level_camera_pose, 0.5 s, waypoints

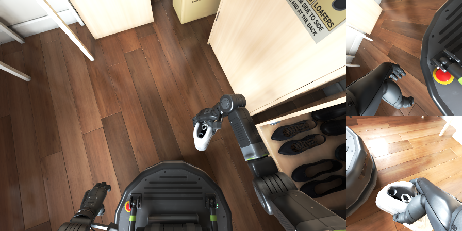R 156 730 105, 17 85 -49, -84 38 38, 75, tips 18 4 125, 20 94 125, 4 94 125, -13 93 122, -27 89 109. L -287 700 -201, -12 94 -33, -1 -33 -94, 63, tips 15 -8 124, 21 -86 125, 4 -86 125, -13 -86 122, -27 -88 110. Base. Head 0 46. Camera 869, 0 97 23, 100 0 0
R539682276517585451416538538075t500500500i500500500m500500500r500500500l500500500 L428675200488594467499467406063t500500500i500500500m500500500r500500500l500500500 B500500500 E500500

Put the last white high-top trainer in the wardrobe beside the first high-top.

R545681275506580440438550561060t501543492i500477500m500484499r500496500l500499500 Lm500501500l499498499
